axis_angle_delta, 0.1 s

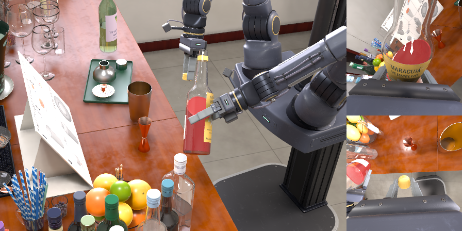R 448 -38 259, 24 34 -91, -16 -91 -38, 31. L 528 165 245, 84 -24 -49, -54 -48 -69, 78. Base. Camera 1232 1271 1294, -39 -68 -62, -89 45 6

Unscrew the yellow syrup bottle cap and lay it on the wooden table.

right position: 1.0 -0.6 -5.9; rotation: -0.52 0.62 -0.59 8.8; gripper: 0.0
left position: 0.0 0.3 0.2; rotation: -0.05 -0.62 0.78 1.7; gripper: 6.8
base: 0.0 0.0 0.0
